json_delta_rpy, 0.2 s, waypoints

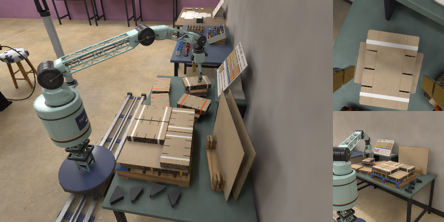R 912 654 153, 1 1 -100, 32 -95 0, 174. Base. Camera 941 -961 1055, -15 76 -63, 98 17 -3

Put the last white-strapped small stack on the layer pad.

{"arm": {"position": {"x": 1.1, "y": 0.3, "z": -10.0}, "rotation": {"roll": 0.1, "pitch": -0.1, "yaw": 0.0}}, "base": {"forward": 0.0, "left": -0.2, "turn_left": 0.0}}
